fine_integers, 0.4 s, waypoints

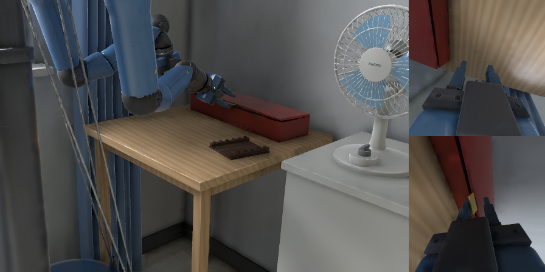R 619 -33 852, 86 -6 -51, 51 -4 86, 32. L 504 137 880, 25 -1 -97, -96 7 -25, 47. Base. Camera -483 -1065 1226, 66 68 -32, 73 -68 3
61947,-3270,85177,16387,15306,8688,3215,50363,13724,88048,-20078,21629,-2755,4720,0,0,0

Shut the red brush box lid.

61921,-3244,84179,16296,15223,8761,3197,50364,13724,88039,-20094,21640,-2751,4720,-7,0,0
